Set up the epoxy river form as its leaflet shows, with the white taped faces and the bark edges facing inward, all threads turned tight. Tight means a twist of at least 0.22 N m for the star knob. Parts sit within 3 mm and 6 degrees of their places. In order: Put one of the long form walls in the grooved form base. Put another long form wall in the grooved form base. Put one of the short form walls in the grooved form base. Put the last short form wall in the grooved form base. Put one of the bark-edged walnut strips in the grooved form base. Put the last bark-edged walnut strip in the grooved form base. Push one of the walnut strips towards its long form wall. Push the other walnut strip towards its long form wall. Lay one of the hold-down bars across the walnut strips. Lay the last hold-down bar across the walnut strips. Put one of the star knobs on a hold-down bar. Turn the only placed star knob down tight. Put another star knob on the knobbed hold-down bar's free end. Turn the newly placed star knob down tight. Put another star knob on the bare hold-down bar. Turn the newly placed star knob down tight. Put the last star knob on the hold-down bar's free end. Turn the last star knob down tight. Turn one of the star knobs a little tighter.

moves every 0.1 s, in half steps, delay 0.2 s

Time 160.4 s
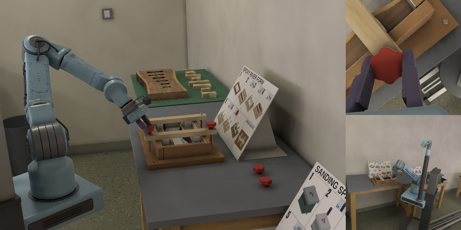C518 R471650651559578478465499406032e369573673

hold
hold
R500502503
hold
hold
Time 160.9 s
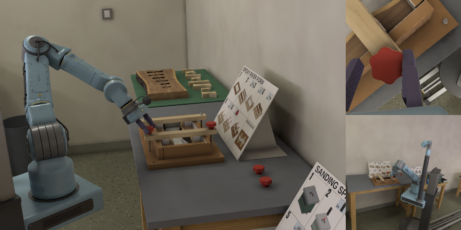C518 R471650651559578477465499406052e369573673

R500500500
R498496497e501486492
R495496493506500513500e521466481
R495500496514500534500e556442465
R497504500517500549500
R496504501521500554500
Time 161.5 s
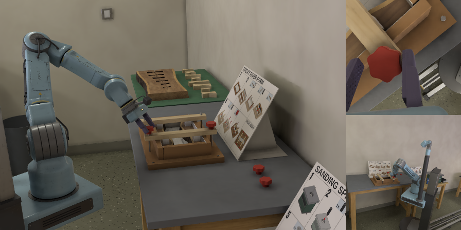C518 R470650650549585481465500406052e375566669

R494502502522500555500
R497500502522500555500
R497500500516492543500
R501500494508478521500
R505502494502452506500
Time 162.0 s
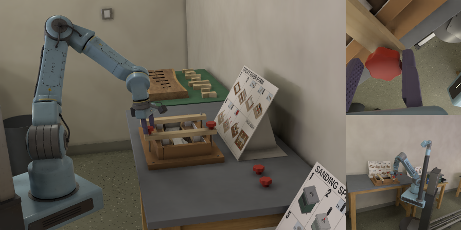C518 R469651650504600498468499405052e400554657

R517502496501420502500
R523500501500400500500
R523500506500392500500
R521500509500394500500
R519500513500396500500
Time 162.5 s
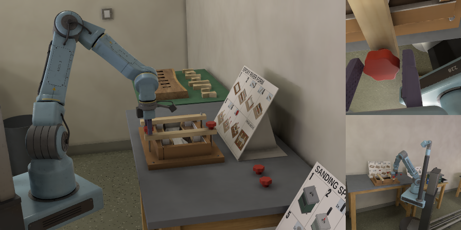C518 R473651650501600499542499409052e408550650

R514500517500396500500
R511500519500394500500
R508500521500394500500
R502500523500394500500
R497500524500394500500
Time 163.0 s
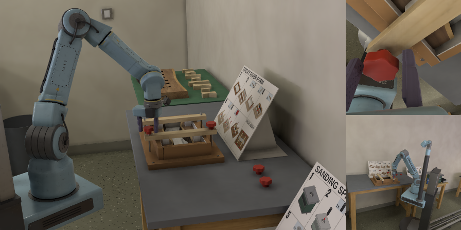C518 R477651655501600500599499487052e415547644

R493498522500394500500
R489500520500394500500
R485500518500394500500
R484500509498410501500
R485500496500436500500
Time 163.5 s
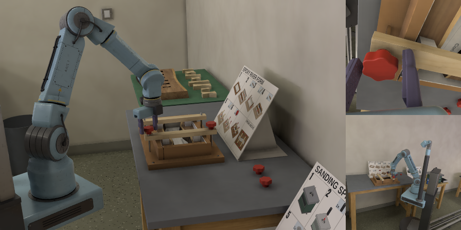C518 R474651660500600500563500578052e418545638

R489500491500462500500
hold
hold
R498500501
R500500500500500500500
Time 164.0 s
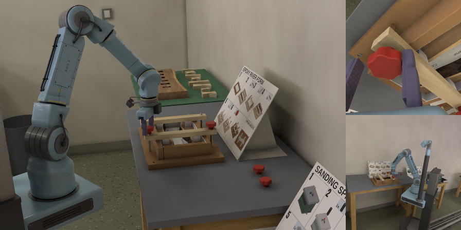C518 R472651660500600500535500594052e418543635

R500500500
hold
R500500500500500500460
R500500500500500500460
R500500500500500500460
R500500500500500500460
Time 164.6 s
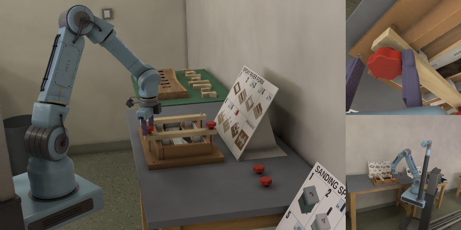C518 R472651660500600500535500594042e418543635

R501500502500500500467
hold
R504502499502528499500
R508504494502574499500e491508521
R510504490500606500500
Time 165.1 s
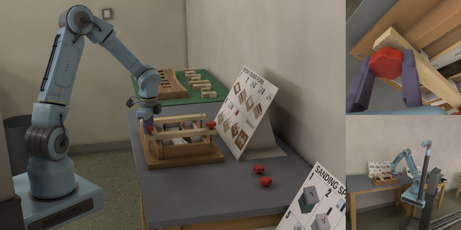C518 R472651659500600500542500591032e418544635

R510504486500616500500
R507504485500620500500
R503504483500618500500
R500504483500618500500
R496504483500620500500
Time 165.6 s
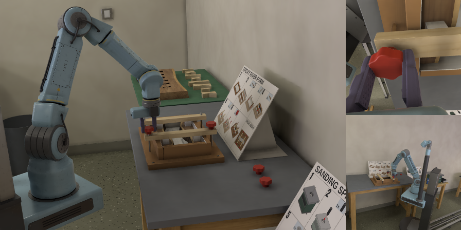C518 R474651655500600500600500507032e414546642

R492504486499618498500
R491504487499616498500e474518536
R488504489500614500500e472520537
R487504492499614498500e474520536
R487504495499610498500e473524541
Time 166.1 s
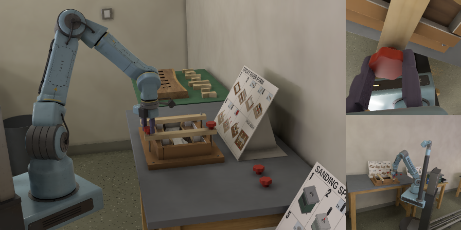C518 R472651652501600500552500414032e408550650

R487504499500608500500e471528545
R487504502498606501500
R488504504500604500500
R489504505500602500500
R491504509498602501500
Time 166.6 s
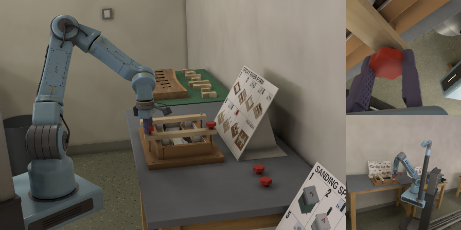C518 R468651652501600500455500411032e400556659

R492504510498600501500
R495504511500598500500
R498504511500598500500
R499504513498596501500
R501504512498596501500e492530527
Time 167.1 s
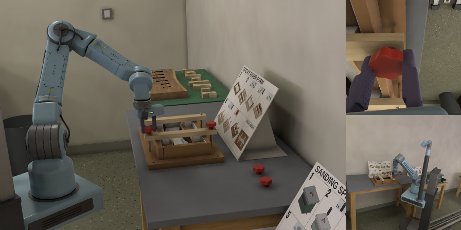C518 R466651655501600499401501483032e395561666

R504504512500596500500e497528527
R507504510500596500500e501524522
R509504509500594500500e501532526
R510504508500592500500e499550540
R506504505500564500500e500544534
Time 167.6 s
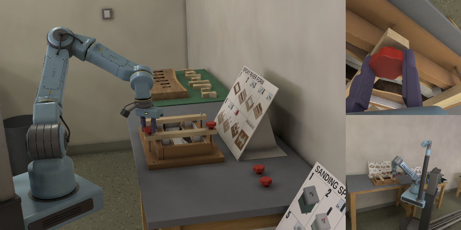C518 R467651658501600499425501566032e394568673

Re502522516
hold
hold
R500504500500502500519
hold
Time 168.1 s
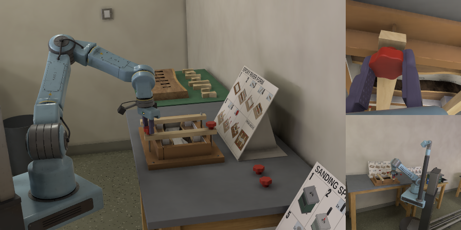C518 R468651659501600499446501584032e393574677

hold
hold
hold
hold
R498500501500494500500
R492500506500480500500
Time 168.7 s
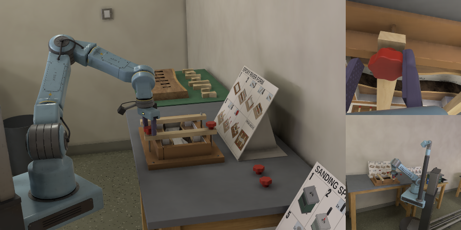C518 R468652659501600499447501585052e393574677

R485498506500458500500
R483498497500432500500e489476481
R488500486500414500500e497474478
R492500481500408500500e500480483
R493500483500410500500e501484487
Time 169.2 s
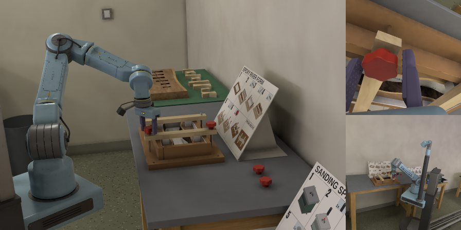C518 R465651659501600499418501557052e391570674

R496500481500410500500
R501500480500410500500
R503500480500408500500
R506500481500408500500e514484485
R510500483500408500500
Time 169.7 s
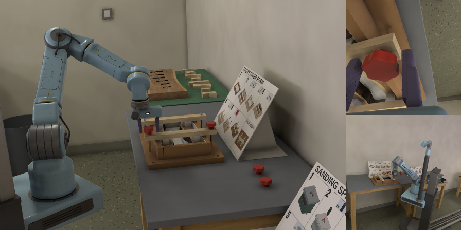C518 R465651654501600499403500474052e393565669

R514500485500406500500
R515500487500404500500
R519500489500402500500
R521500495500402500500e526484482
R520500498500400500500e525486483
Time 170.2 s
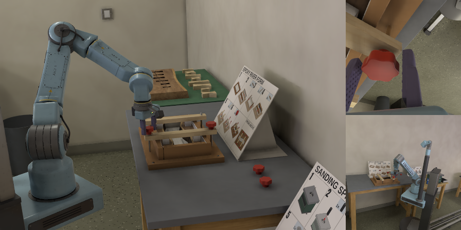C518 R468652649501600499461499408052e399559664

R521498502500398500500e525484477
R523498506500396500500e527484476
R521500509500394500500e525484477
R518500515500392500500e523486477
R514500520501388502500e520486476
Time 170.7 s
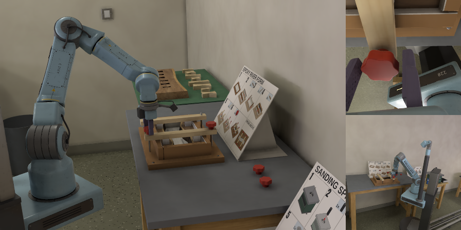C518 R474651650501600499554499416052e406555658

R511500522500386500500e520486476
R507500524500382500500e517484476
R500500524500384500500e514486475
R496500525500382500500e510484473
R489498522500382500500e508484473
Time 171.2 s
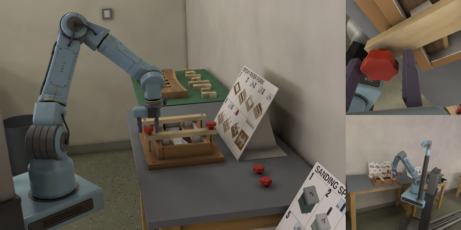C518 R477652656501600499600499508052e411551651

R485498518500390500500
R482500505500420500500
R485500496500450500500
R491500494500476500500
hold
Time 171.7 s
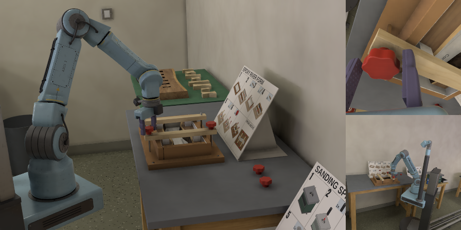C518 R473652660501600500552500585052e412547644

hold
R500500500500502500460
R500500500500502500460
R500500500500500500460
R500500500500500500460
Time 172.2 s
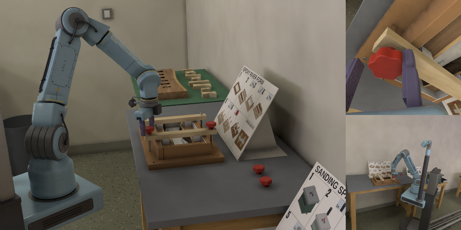C518 R472652659501600500547500588047e412547643

R500500500500500500467
hold
R502500499500512500500
R505502494500554500500
R508502490501594502500
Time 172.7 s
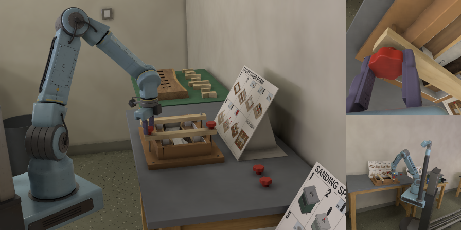C518 R472652659501600500548500588032e412547644

R508502487501610502500
R506502484500616500500e487520536
R503502483500616500500e484520536
R498502484500614500500e485520530
R496502483500614500500e484518529
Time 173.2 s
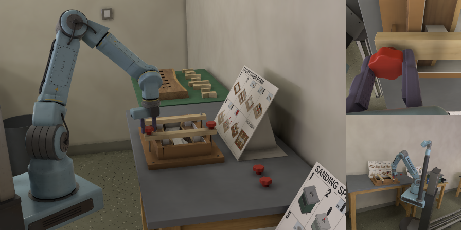C518 R474652656501600500599499516032e409551652

R492502486500616500500e484518529
R491502487500614500500e481518528
R488502489500610500500e479524532
R487502492500608500500e475528537
R487502495500604500500e477526533
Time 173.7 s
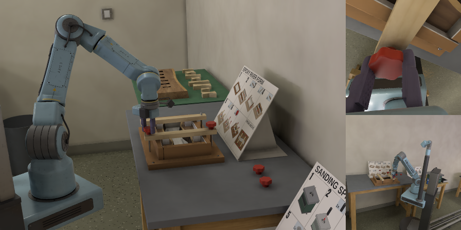C518 R473652652501600499560499420032e404556659

R486502498500604500500e478522528
R486502500500602500500e480520524
R488502504500598500500e482520523
R489502505500598500500
R490502507499598498500
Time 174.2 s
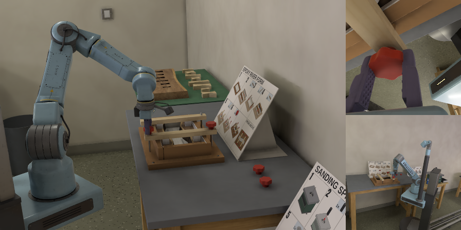C518 R469652651500600499468499405032e398562667

R491502509499596498500
R494502509500594500500
R495502511500596500500e488522521
R498502511499598498500
R501502512500596500500
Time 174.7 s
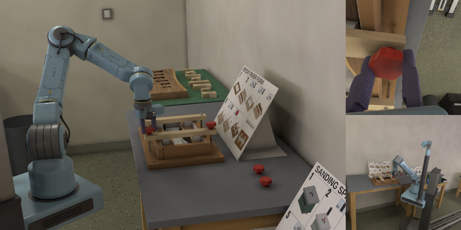C518 R467652654500600499405500468032e394567671

R502502510500594500500
R505502511499594498500e496520515
R507502510498596501500e502522516
R510502508500596500500e504522517
R508502504500574500500e503524518
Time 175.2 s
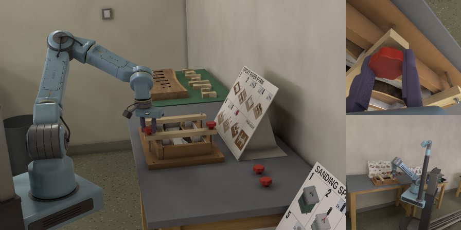C518 R467652658500600500416500555032e393571675

R503502500498534501500e502516513
hold
R499502498500502500500
hold
hold
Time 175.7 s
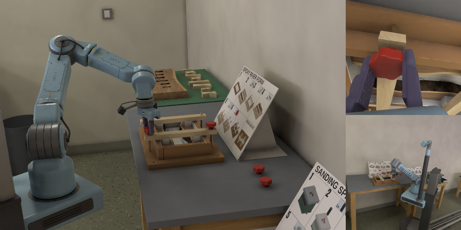C518 R468652659501600500447501585032e393574677

R499502498498498501519
hold
hold
R500502497500500500500
hold
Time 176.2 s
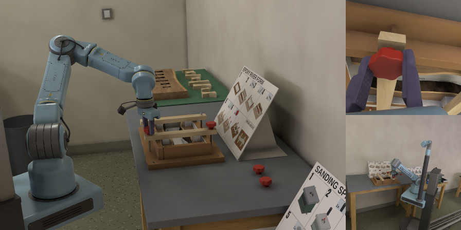C518 R468652659500600499447501585046e393575677

hold
R496500501500490500500
R489500505500476500500
R486500505500452500500e488486489
R487500495500426500500e491480484
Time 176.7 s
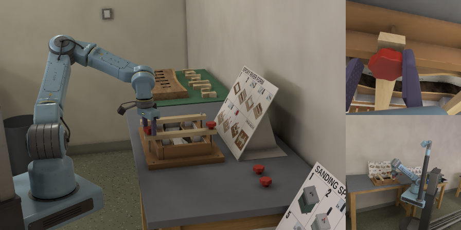C518 R467652659500600500441500581052e392574677

R488500486500412500500
R490500482499408498500
R495500482499408498500
R496500481500408500500e505484487
R501500480500410500500e509486489
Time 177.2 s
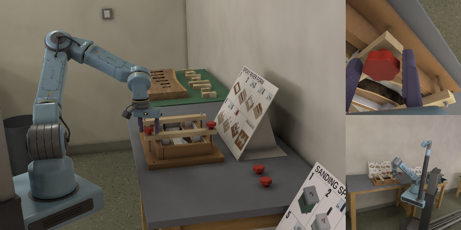C518 R464652656501600499401501513052e391569673

R503500480500410500500e512484486
R507500483500410500500e516482484
R512500482500406500500e520482483
R514500485500404500500e522482482
R518500487500404500500e523482481
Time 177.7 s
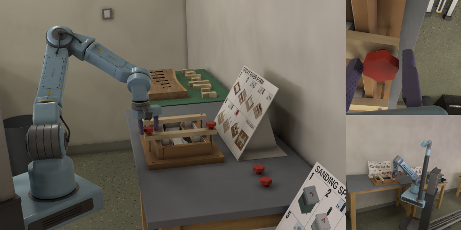C518 R466652651501600499426500433052e395564669

R519500492500404500500e525482480
R521500495500400500500e527482479
R522500497500398500500e527484479
R521500502500396500500e527484479
R522500507500396500500e525484480
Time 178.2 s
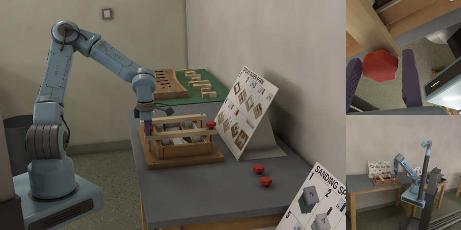C518 R471652649501600499511499401052e402559663

R521498512500394500500e524484478
R519500516500390500500e521484478
R514500520500388500500e520484476
R509500523500384500500e517484476
R504498524500384500500e513484476
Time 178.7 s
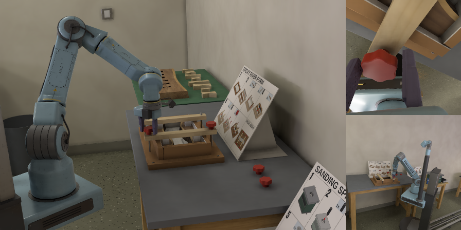C518 R476652653501600499591499459052e408555657

R498500526500382500500e512484475
R493500525500384500500e509484474
R488500521500384500500
R486500515500396500500
R484500502500424500500
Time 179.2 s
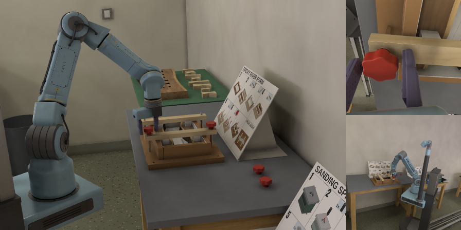C518 R475652659501600500577499564052e411550650

R485500493498456501500
R492498496500482500500
R497500500500496500500
hold
hold
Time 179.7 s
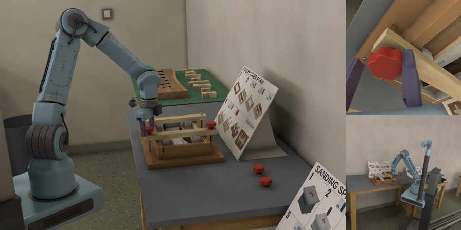C518 R473652659500600500546500589052e411548646

R500500500500502500460
R500500500500500500460
R500500500500500500460
R500500500500500500462
hold
R500500500
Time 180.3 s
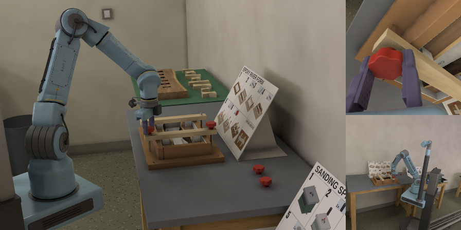C518 R472652659500600500547500588033e411548646

R502500499500518500500
R505500494500564500500
R509500489500600500500
R507500485500612500500e488520535
R504500485500616500500e485522535
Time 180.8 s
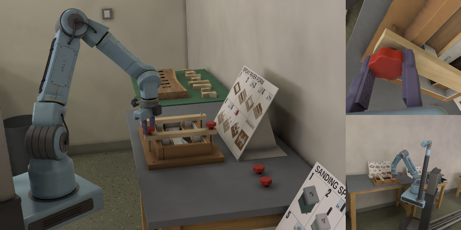C518 R473652658501600500572500569032e410549649

R501500484500616500500e486520532
R498500484500612500500e486520529
R494500485500610500500e485518528
R492500486500610500500e484518526
R489500488500610500500e481518525
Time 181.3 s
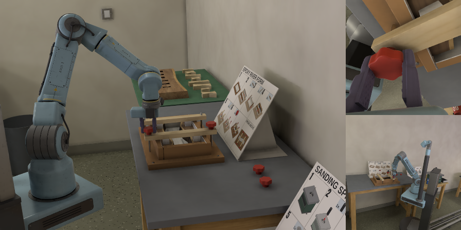C518 R474652654501600500595499469032e406555657

R488500489500608500500e479524529
R487500492500606500500e477528533
R487500495500604500500e479524529
R486500498500602500500e480520524
R486500500500602500500
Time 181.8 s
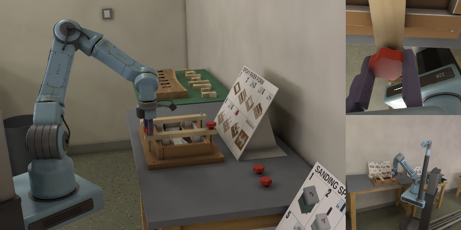C518 R471652651501600499522499403032e401561665

R488500504500600500500
R489500505500596500500
R490500507500596500500
R491500509500596500500e484520519
R494500509500594500500e485522520
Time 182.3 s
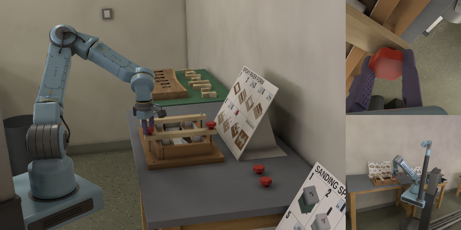C518 R468652652501600499434500425032e396565670

R495500511500596500500e490518517
R498500511500596500500e492516513
R501500512500596500500e494516512
R502500510500596500500e498516511
R505500511500594500500
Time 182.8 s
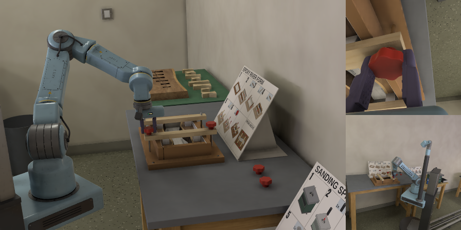C518 R466652656500600499400500506032e393570674

R509500509500594500500
R510500508500596500500e505518514
R508500504500570500500e503524518
R503500500500532500500
hold
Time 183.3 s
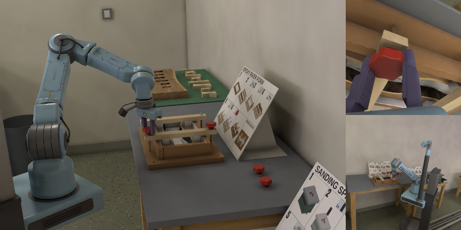C518 R468652659500600500441501581032e393575678

hold
R499500498500500500519
hold
hold
hold
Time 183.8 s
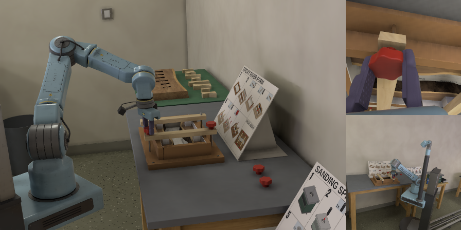C518 R468652659500600500447501585038e393575678

R499500498500494500500
R492500503500482500500
R487500506500464500500
R486500500500438500500e488482486
R486500490500418500500
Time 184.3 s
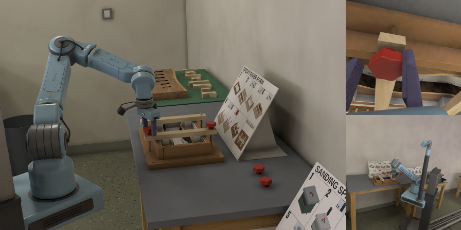C518 R467652659500600500440500580052e392575677

R488500484500410500500
R493500483499408498500
R496500481499410498500e501488492
R498500480500410500500e507488493
R503500480500410500500e512486489
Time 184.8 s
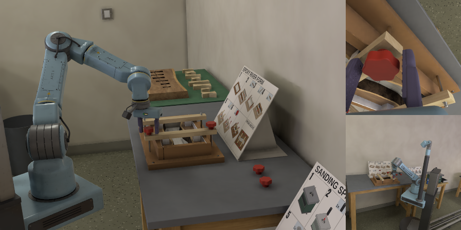C518 R464652656501600499401501513052e391570674

R506500481500410500500
R509500481500408500500
R513500484500406500500
R515500487500406500500e520488486
R518500490500406500500
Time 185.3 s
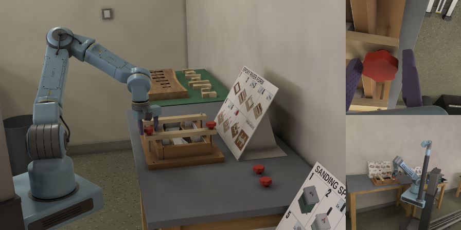C518 R466652651501600499426500433052e395565669

R518500495500406500500
R521500495500402500500
R522500499500398500500e526486484
R523500506500396500500
R521500509500394500500
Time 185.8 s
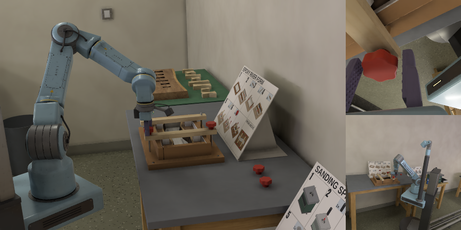C518 R471652649501600499508499400052e402561665

R519498513500392500500
R516498516500388500500e518486480
R512500521500388500500e516488481
R507500524500388500500e515486480
R504500524500386500500e511484478
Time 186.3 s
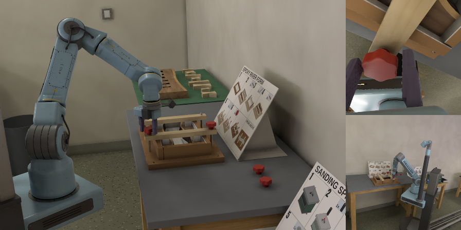C518 R476652652501600499590499456052e407557659

R497500524500384500500e510482476
R492500523500384500500e506480474
R486500522500384500500e505480472
R484500512500404500500e502482474
R483498497500432500500e500484476
